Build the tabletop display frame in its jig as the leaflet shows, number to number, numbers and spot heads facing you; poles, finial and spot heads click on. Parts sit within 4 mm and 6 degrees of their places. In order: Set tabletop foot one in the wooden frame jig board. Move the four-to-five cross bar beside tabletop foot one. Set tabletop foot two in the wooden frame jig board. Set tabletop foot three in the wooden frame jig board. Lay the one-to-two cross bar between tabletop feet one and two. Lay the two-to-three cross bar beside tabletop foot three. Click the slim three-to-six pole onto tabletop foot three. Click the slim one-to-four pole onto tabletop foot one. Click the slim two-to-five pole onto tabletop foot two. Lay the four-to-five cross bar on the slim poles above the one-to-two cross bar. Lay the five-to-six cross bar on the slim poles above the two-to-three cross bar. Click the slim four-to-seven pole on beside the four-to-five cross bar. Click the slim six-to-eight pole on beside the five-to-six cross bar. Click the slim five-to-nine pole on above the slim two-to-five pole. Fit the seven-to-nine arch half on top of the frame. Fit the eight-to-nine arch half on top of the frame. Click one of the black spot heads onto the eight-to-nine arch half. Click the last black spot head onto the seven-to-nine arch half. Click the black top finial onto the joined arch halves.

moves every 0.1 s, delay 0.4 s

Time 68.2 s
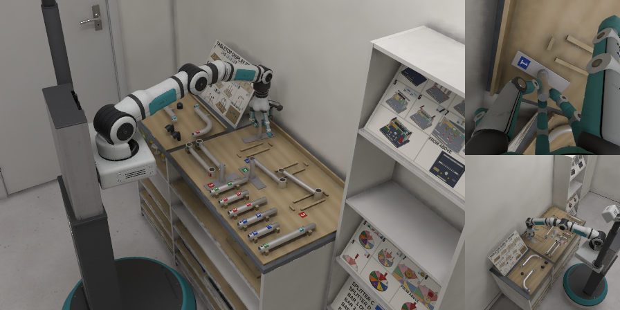C538 R532854766500600500400500497018t500485647i611464631m511515647r490514647l389464631e463759698

Rt500529477i495502504l505502504
hold
hold
hold
R499497499
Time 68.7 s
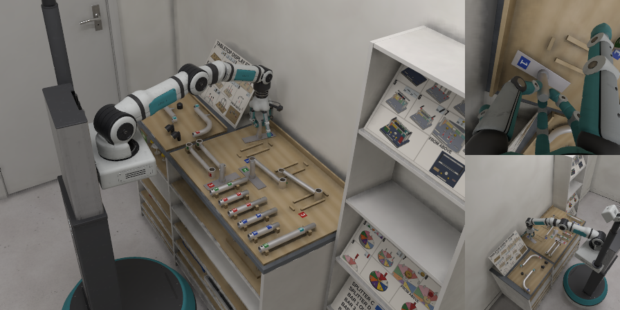C538 R532854766499600500400499497015t500486646i603466638m510513647r491513647l397466638e463759698

hold
Ri499500501l501501501
hold
hold
R499492499
R499487498500501500500
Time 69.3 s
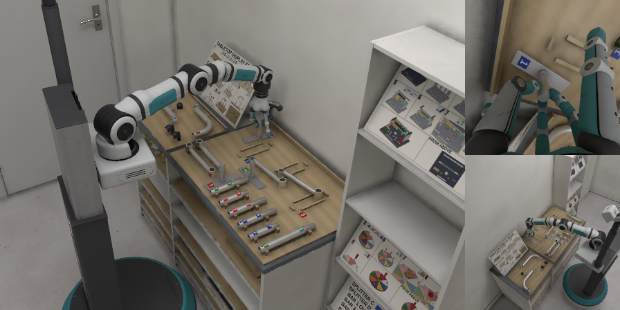C538 R532854766499600500400499497015t500486646i600467640m510513647r491512647l400468640e463759698

R499482495500505500500
R498481491501511500500
R497484489501519500500
R497489487501526501500
R498493488501530501500
R498494489501531501500
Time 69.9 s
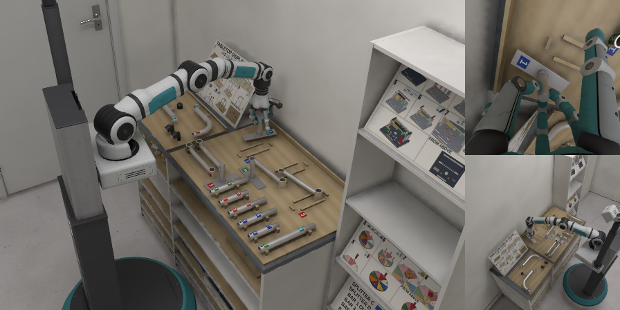C538 R532849765499600500400499502015t500486645i599467640m510513647r491512647l400468640e462756697

R497495490501530501500
R497496489501530501500
R498495490501530501500
R498495490501530502500
R498496490501530502500
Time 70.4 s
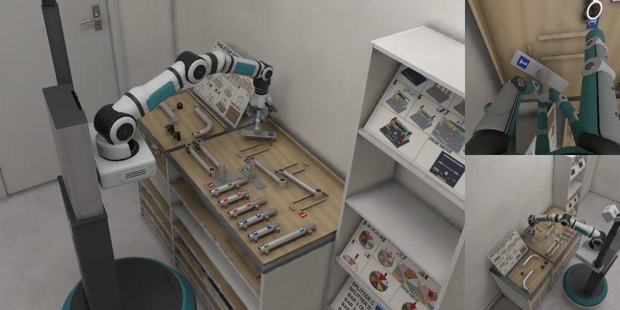C538 R531845760499600503414498551015t500486645i599467640m510514647r491512647l400468640e462745694

R498497490501530502500r519476478
R498496491501530502500
R497497491501530502500
R497497491501530502500
R498497490501530503500
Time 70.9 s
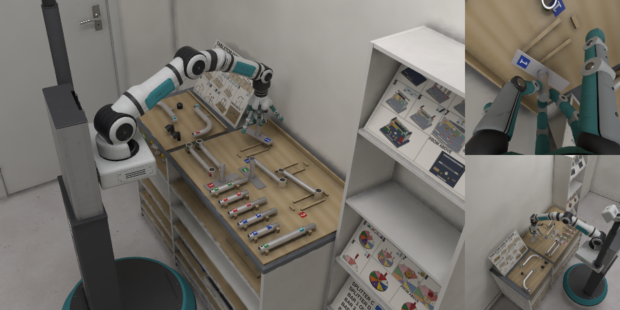C538 R530844755498600505460494591015t500486645i599467640m510514647r491513647l400468640e462737690

R498496490501530503500
R498496490501530503500
R498497491501530503500
R498497491501530503500
R498497490501530503500
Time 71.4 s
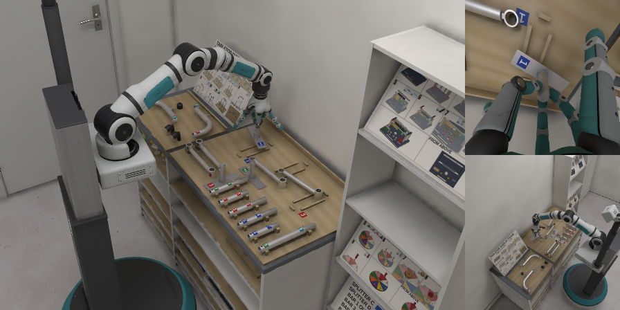C538 R529844751497600508510492599015t500486645i599467640m510514647r491513647l400468640e461733688

R498498489501530504500
R498498489501530504500
R498498489500530504500
R497498489500530504500
R497499488501529504500
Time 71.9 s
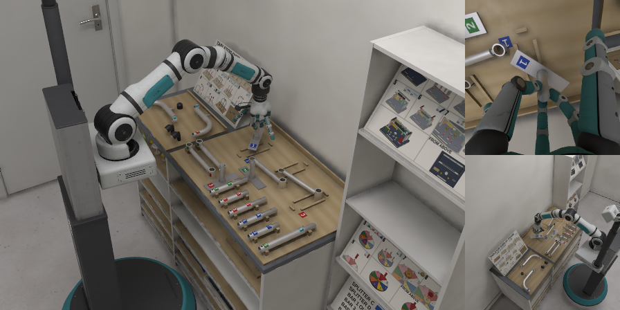C538 R528844746497599511566494575015t500486645i599467640m510514647r491513647l400468640e461728684

R497500487501525503500
R498502487500520503500
R498507491500512502500
R499509496
R498506498
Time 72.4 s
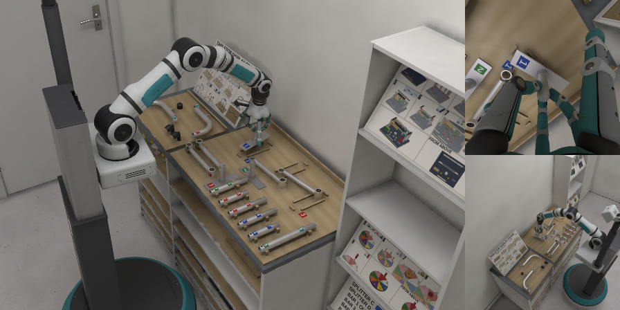C538 R527844741497599514594498534015t500486645i599467640m510514647r491513647l400468640e461726682

hold
R499498498
hold
R500498499
hold
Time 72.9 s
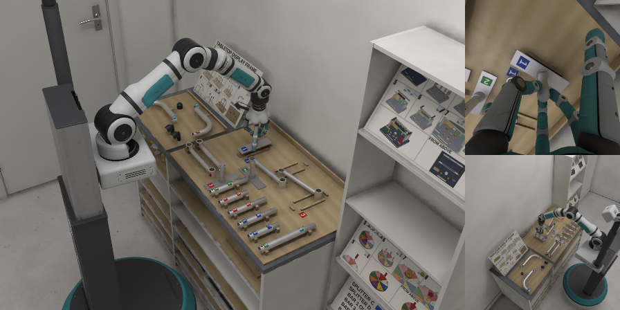C538 R527848738496599514598501520015t500486645i599467640m510514647r491513647l400468640e462726681

R500500499501501499500
R499504499503500498500
R499506499503500498500
R500504498
R499502498
R499499497500500499500
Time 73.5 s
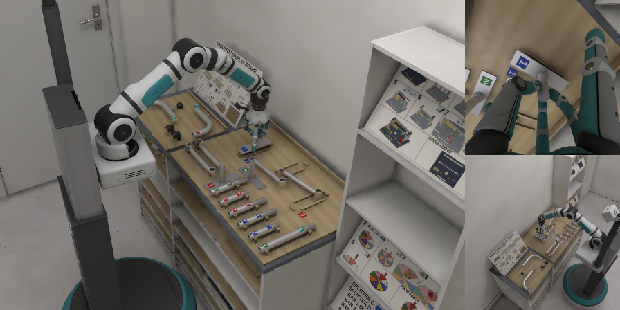C538 R527848738497599514598500519015t500486645i599467640m510514647r491513647l400468640e462726681

R497499498498500498500
R497499502494500496500
R496501505492500496500
R496502506493500496500
R498502504495500498500
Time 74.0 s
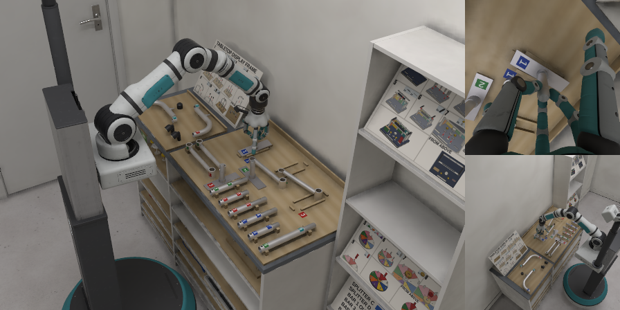C538 R527851738499599516598498519015t500486645i599467640m510514647r491513647l400468640e462726681

R501501503496500501500
R502501502498500503500
R501501500
hold
hold
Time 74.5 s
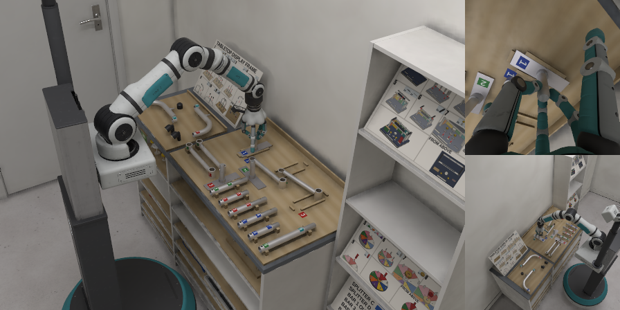C538 R525853740505600505598494520015t500486645i599467640m510513647r491513647l400468640e460728685

Rt500515490m489486490r511487490
Rt500499500m500499500r500499500
Rm500501500r500501500
R499499499m500501500r500501500
R499497499t500500499m500501499r500501499
R499493499r500500499
R499486498t500496499i501500499m502503499r497503499l499500499
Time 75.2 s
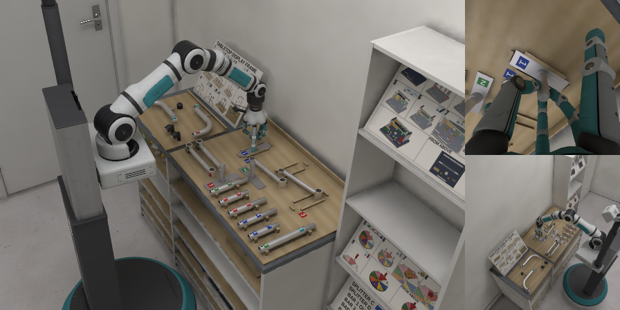C538 R526854741502600503598497520017t500484646i599467640m511514647r490513647l400468640e461730686

R501479496500501500500t500490500i507498495m505507499r494508499l494498495
R507477488500507500500t500487501i508498494m507509499r492510499l495498496
R513479479500514501500t500487501i508497493m507510500r493510500l488496490
R518487472500523501500t500491501i505498496r495507501l489496491
R519495470500528501500l492497493
R519500471500530501500i505499496
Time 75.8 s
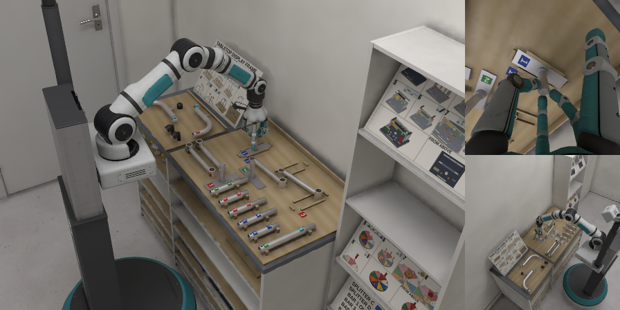C538 R526849740503600503598497519026t500480645i601467639m513518646r488517646l401468641e460727685

R518501474500531501500r499501500l496499497
R517502475500531501500i504499497
R516503476500531501500i504499496
R515502476501531500500i503499497l497499496
R515502477500531500500i503499497
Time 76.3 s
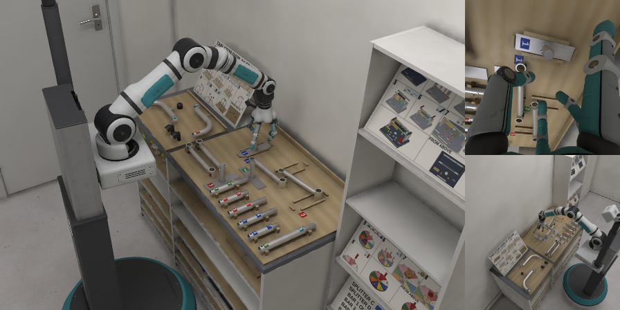C538 R536843727502600503597499477051t500466647i608465634m520527646r481527647l393465634e463725678

R515502477500530501500l498499498
R515503478500530501500i503499497
R515502478500531500500l500499500
R514502478500531500500l500500501
R514502478500531500500
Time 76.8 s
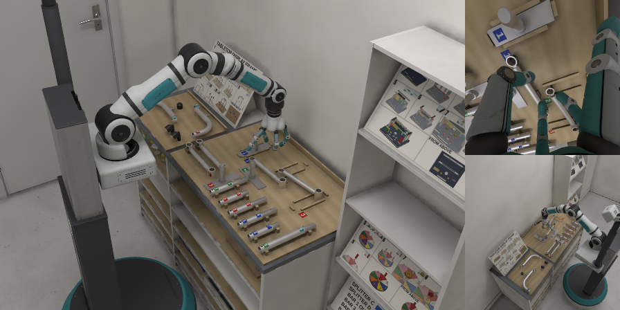C538 R546845714501600502564500423052t500466647i611464631m520528646r480527647l389464630e469728672

R515502478500530501500
R516502478500530501500
R516502477500531500500
R515503476500531500500
R517502475500531500500
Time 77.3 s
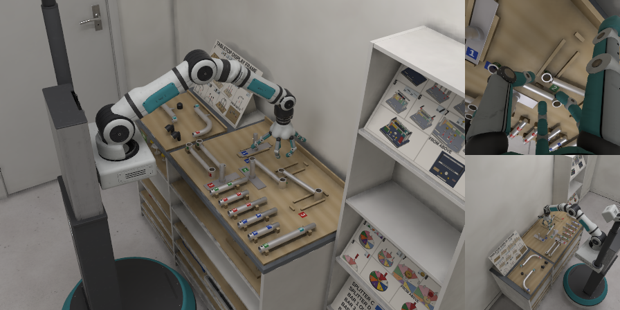C538 R554847703501600501512501401052t500466647i611464631m520528646r480527647l387463629e474732667

R518504473500530500500
R519505471499530500500
R518508473499526500500
R516510477500521500500
R510513485500512500500
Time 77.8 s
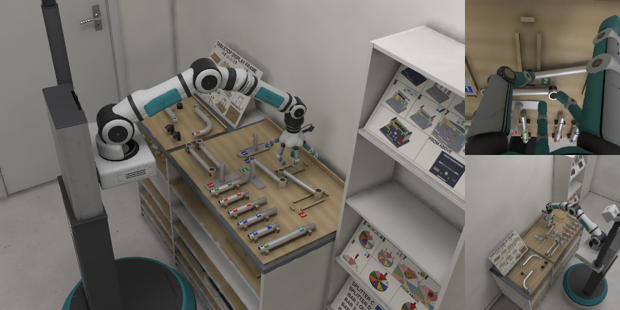C538 R563849690500600501455501411052t500466647i611464631m520528646r480527647l387464629e479738661

R504513493
R500508498
hold
hold
hold
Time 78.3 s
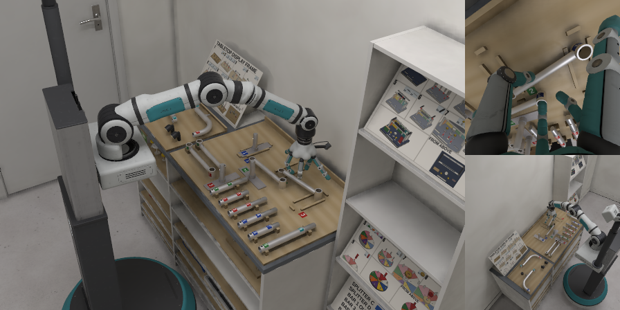C538 R572854679500600500426500433052t500466647i611464631m520528646r480527647l387464629e483747657

hold
hold
R499500500
hold
hold
R499499500
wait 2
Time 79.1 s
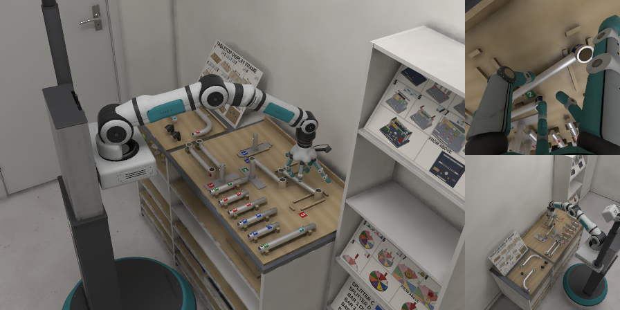C538 R572856679500600500426500433052t500466647i611464631m520528646r480527647l387464629e483748657

R499508500t500503500i501499498m498498500r502497500
R499517499t500505500m498496500r503496500
R499520499m498496500
R500517499500500499500t500505500m498496500r503496500
R499513500t500505500m497497500r503496500
R499509500t500505500i504499496m497497500r503496500
Rt500505500m497497500r503496500
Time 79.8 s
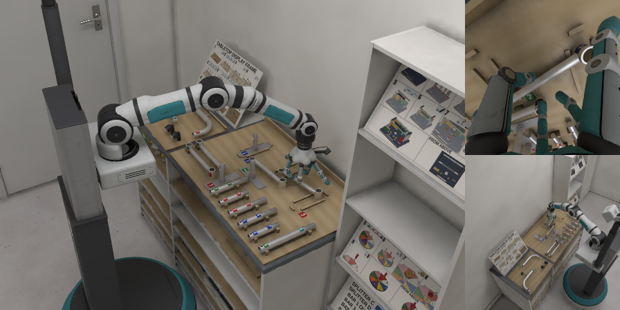C538 R572862679500600500426500433046t500469647i609464632m518525646r482525647l387464629e484753657

R500500499t500505500m497496500r503496500
Rt500505500m497496500r503496500
Rt500505500m497496500r503496500
Rt500505500m497496500r503496500
Rt500505500m497496500r503496500
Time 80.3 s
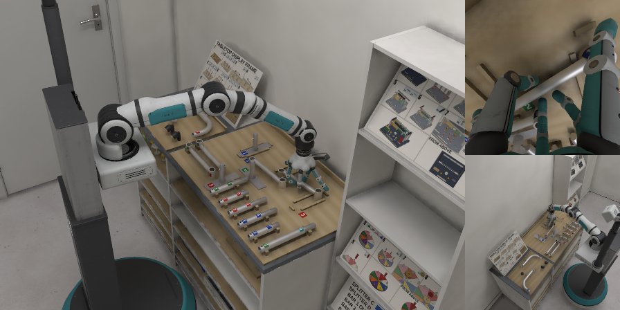C538 R572867679500600500426500433034t500476647i609464633m515521646r485520647l387464629e484756658

Rt500505500m497496500r503496500
Rt500500499m497496500r501499500
Rt500502499m499499500r501498499
Rt500515491i503499498m493490493r508488492l503501503
Rt500527483i500501500m488482486r514480485l506502505
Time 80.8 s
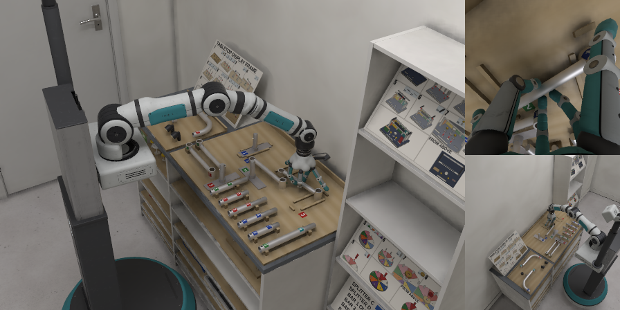C538 R572867679500600500426500433021t500483647i609464633m511516647r489515647l387464629e485756657

Rt500533474i497501503m484476479r517475478
Ri494502505m487477481r514475480l506502505
Ri494502505m488477482l506502505
R499498500t500531476i494502505r512475481l506502505
R499493500i494502504l506502504
R499487499m489476482l506502504
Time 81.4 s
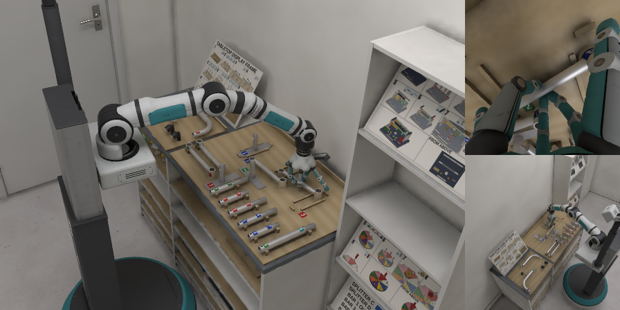C538 R572867679500600500426500433013t500485646i609465633m507513645r493513646l392465633e485756657

R499476499500495500500r511474481l507502504
R499468499500489500500i496501502l507502504
R499459500500480500500i495502503m490476483l506502503
R497456500500472500500i495502503r510474481l505502503
R496457504500469500500i495501502l504501502
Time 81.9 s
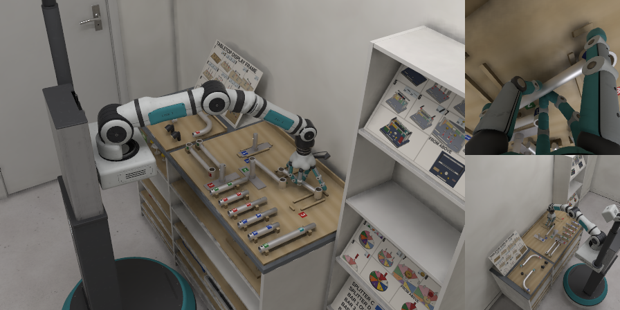C538 R572865679500600500426500433013t500486646i599468640m507513645r494513645l400468640e484754657

R493462507500469501500
R488469513500468501500i497501501m491475482r510473481l503501501
R484475517500468500500i497501501r509473481
R481482521500469500500
R480489523500469500500
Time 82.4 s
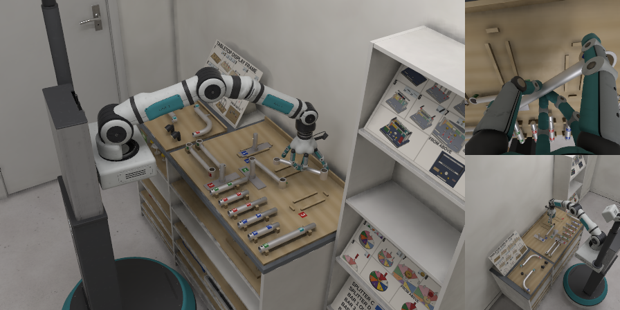C538 R571845680501600500458501409013t500486646i593470643m507513645r493513645l408470644e480740657

R480494523500468500500m492475483
R480497523500468500500
R479498522500469501500
R480498522500469501500m493475483r508473481
R481499521500469500500
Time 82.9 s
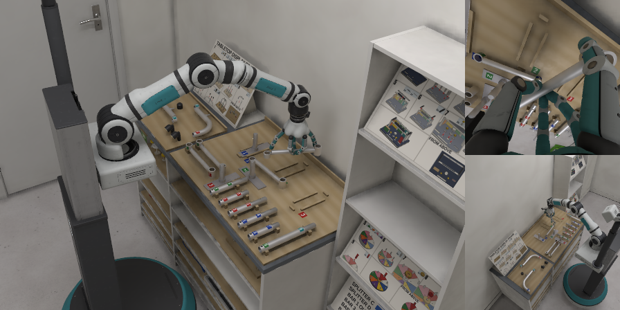C538 R562833691501600500522500403013t500486646i589471645m507513645r493513645l411471645e473727662

R481499521500469500500
R481499521500469501500t500531475r507473482
R482499521501468500500
R482498521501468500500m494475484r506473482
R481498520500469500500
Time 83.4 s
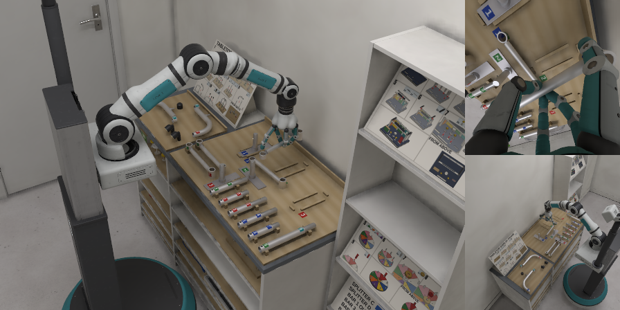C538 R552833702501600500569500427013t500486646i589471645m507513645r493513645l411471645e468723666

R481499520500469500500
R482499520500469500500
R482498521500468500500
R482498521500468500500m496475484r505473482
R481499520500469501500
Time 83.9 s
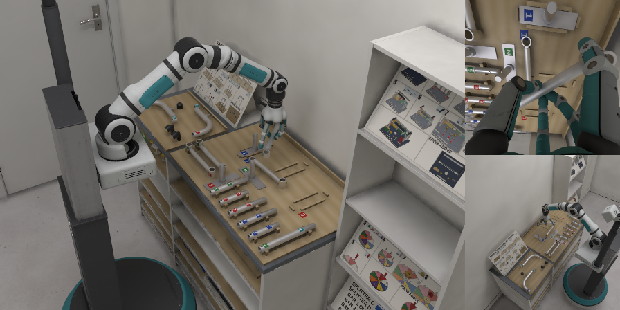C538 R542832714500600500598500478013t500485646i589471645m507513645r493513645l411471645e464720671

R481499520500469501500
R481499521501469500500
R481498522501468500500
R480498522500468500500t500532475m497475485r504473483
R480499522500469500500
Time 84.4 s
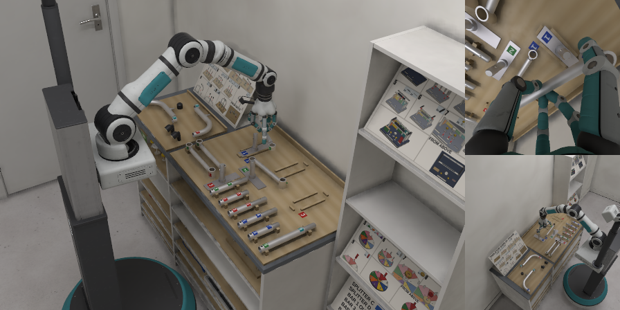C538 R532832726500600500593500537013t500485646i589471645m507512645r493512645l411471645e459718676

R480500522500469500500
R480501522500468500500
R480505523501468500500
R480511522501469500500t500532474m498475485r503472483
R483520518500469500500
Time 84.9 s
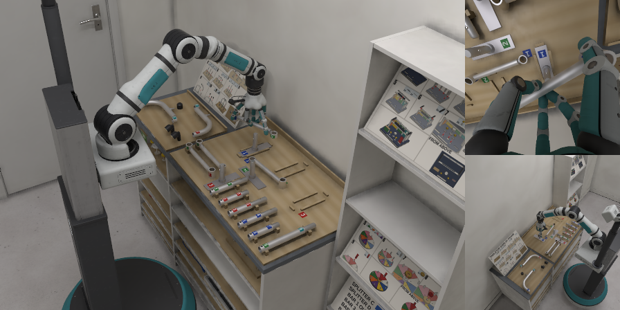C538 R522833738500600500556500583013t500485646i589471645m507512645r493512645l411471645e454717682

R487527514500469500500
R492534508501469500500
R497538502501469500500r502472483
R499538499500473500500
R499534499500479500500
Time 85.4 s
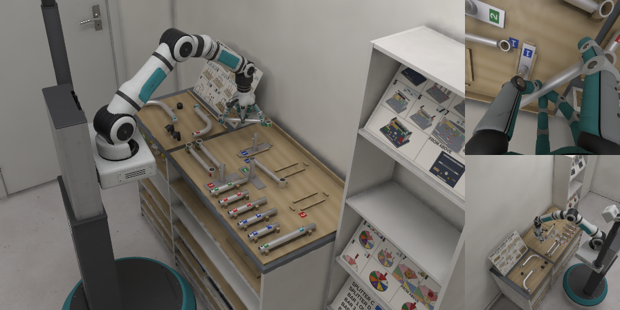C538 R512838750500600500500500600013t500485646i589471645m507512645r493512645l411471645e451720688

R499525499501488499500m499475486r502473484
R500517499501495499500
R500508499
hold
Rm500475486r501472484
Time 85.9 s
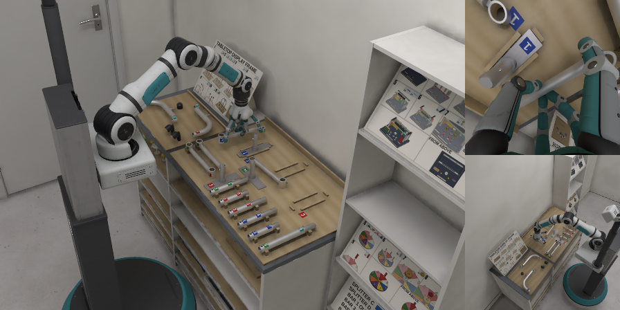C538 R510858752499600500451500587013t500485646i589471645m507512645r492512645l411471645e455732694

hold
hold
hold
R500499498
Rm501475486r500472484
R499498498
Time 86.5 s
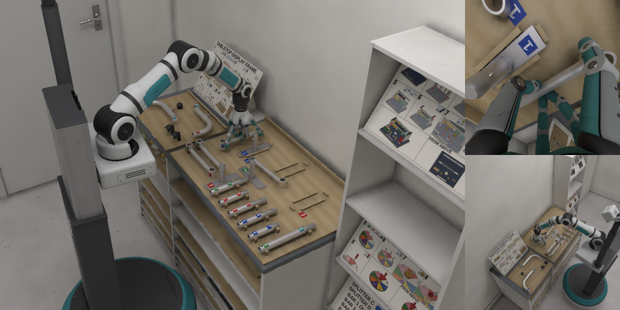C538 R510863752500600501447500585013t500485646i589471645m507512645r492512645l411471645e456734695

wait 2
R500499499m502475487r499472485
R500501499499500500500
R500506498
R499508499
R500507499
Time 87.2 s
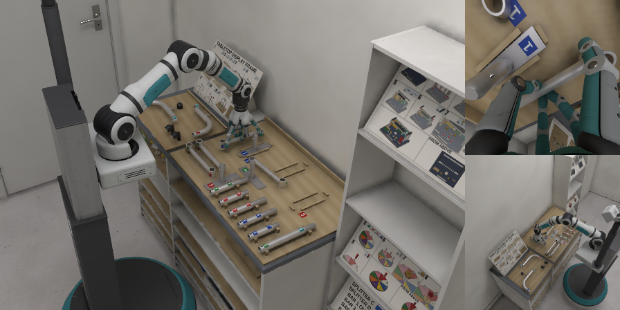C538 R510863752500600501447500585013t500485646i589471645m508512645r492512645l411471645e456734695

R500505499
R500503499
R499501499t500533473m503475487r498472484
R499500499
hold
